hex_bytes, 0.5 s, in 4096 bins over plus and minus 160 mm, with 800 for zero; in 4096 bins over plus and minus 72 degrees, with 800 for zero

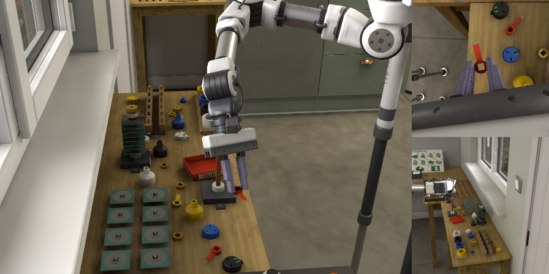R 69 632 933, 17 87 -46, -94 0 -34, 20. Base. Camera 737, 0 48 88, 100 0 0

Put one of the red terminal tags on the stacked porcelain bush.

7C67F15FB92280A619E7A800800800
